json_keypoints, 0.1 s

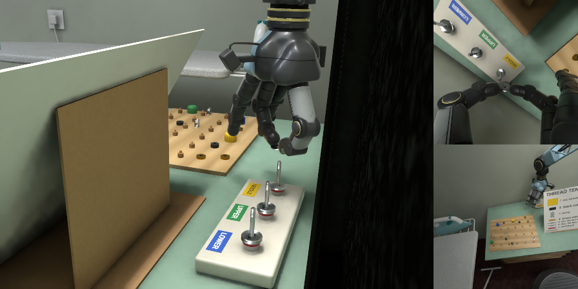R 799 52 857, 0 0 -100, -57 82 0, 17, tips 0 -23 158, 30 105 171, 0 17 160, -30 105 171. Camera 843 -566 1077, -21 92 -34, 97 23 2
{"arm": {"points": [799.2, 52.3, 976.7, 809.9, 37.1, 856.7, 788.5, 67.7, 856.7], "thumb": [0.0, -23.5, 158.1], "index": [30.3, 105.4, 170.5], "middle": [0.0, 17.2, 159.8], "ring": [-30.3, 104.9, 171.0]}}

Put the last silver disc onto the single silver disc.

{"arm": {"points": [801.3, 41.7, 968.5, 808.1, 32.1, 848.6, 795.1, 50.8, 848.5], "thumb": [0.0, -20.9, 156.6], "index": [30.3, 105.5, 170.5], "middle": [0.0, 13.4, 158.0], "ring": [-30.3, 105.4, 170.5]}}
